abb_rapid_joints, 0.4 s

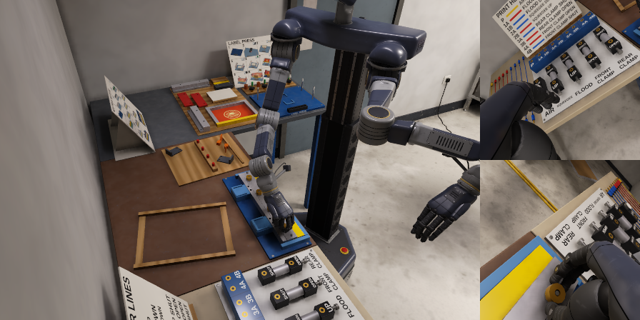R joints -21 42 -20 45 42 -60 -53, 513 140 56, 0 0 -100, 19 98 0, 20, tips 15 30 124, 24 65 125, 6 64 126, -10 40 66, -21 39 60. L joints 26 87 90 72 -54 -107 -116, 401 560 273, 0 0 -100, -92 38 0, 96, tips 15 12 123, 21 -106 124, 4 -106 125, -13 -107 122, -28 -104 102. Torso joints 734. Base. Camera 1257 632 1014, -58 -55 -60, -68 73 -1
T_ROB_R: MoveAbsJ [-20.6,42.1,-19.6,44.9,42.2,-60.4,-53.5], vmax, fine, tool0;
T_ROB_R: g_MoveTo 19.6;
T_ROB_R: Set_thumb [14.9,29.9,124.3];
T_ROB_R: Set_index [24.1,65.3,125.4];
T_ROB_R: Set_middle [6.0,63.7,125.7];
T_ROB_R: Set_ring [-9.9,40.4,66.1];
T_ROB_R: Set_little [-21.5,38.9,59.8];
T_ROB_L: MoveAbsJ [25.6,86.7,90.1,72.0,-54.1,-106.8,-115.6], vmax, fine, tool0;
T_ROB_L: g_MoveTo 96.0;
T_ROB_L: Set_thumb [15.1,12.0,123.1];
T_ROB_L: Set_index [21.1,-105.7,124.2];
T_ROB_L: Set_middle [4.0,-106.2,125.3];
T_ROB_L: Set_ring [-12.5,-106.9,121.5];
T_ROB_L: Set_little [-28.1,-104.4,102.2];
Set_torso [734.0];
Set_base [0.0,0.0,0.0];

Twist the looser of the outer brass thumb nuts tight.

T_ROB_R: MoveAbsJ [-20.7,40.6,-19.6,47.5,39.5,-59.3,-48.4], vmax, fine, tool0;
T_ROB_R: g_MoveTo 0.0;
T_ROB_R: Set_thumb [18.1,57.7,113.7];
T_ROB_R: Set_index [21.6,48.5,120.8];
T_ROB_R: Set_middle [5.2,49.4,119.4];
T_ROB_R: Set_ring [-9.9,40.4,61.1];
T_ROB_R: Set_little [-20.3,39.9,55.0];
T_ROB_L: MoveAbsJ [25.6,86.7,90.1,72.1,-54.1,-106.8,-115.6], vmax, fine, tool0;
